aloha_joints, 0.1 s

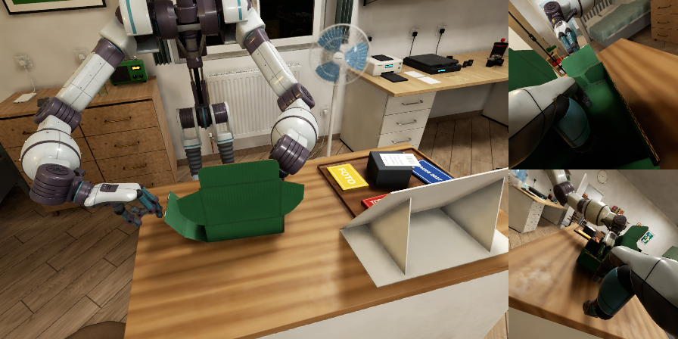R joints 49 44 -42 77 110 -70 -75, 692 -229 61, 3 34 -94, 11 93 34, 30, tips 22 23 153, 22 93 154, 9 54 93. L joints 55 20 -41 68 76 -83 -64, 736 68 22, -4 0 -100, 1 100 0, 61, tips 21 -2 153, 21 -113 154, 9 -54 91. Torso joints 564. Base. Camera 1359 -29 640, -80 16 -57, 23 97 -5
[0.965, 0.355, -0.712, 1.183, 1.324, -1.449, -1.108, 0.51, 0.021, -0.002, 0.153, 0.021, -0.113, 0.154, 0.009, -0.054, 0.091, 0.860, 0.765, -0.738, 1.342, 1.920, -1.223, -1.305, 0.26, 0.022, 0.023, 0.153, 0.022, 0.093, 0.154, 0.009, 0.054, 0.093, 0.564, 0.000, 0.000, 0.000]

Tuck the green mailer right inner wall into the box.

[0.959, 0.351, -0.713, 1.163, 1.320, -1.437, -1.126, 0.50, 0.021, -0.003, 0.154, 0.021, -0.112, 0.155, 0.009, -0.054, 0.091, 0.870, 0.746, -0.748, 1.340, 1.898, -1.213, -1.292, 0.25, 0.022, 0.022, 0.153, 0.021, 0.093, 0.154, 0.009, 0.054, 0.094, 0.563, 0.000, 0.000, 0.000]
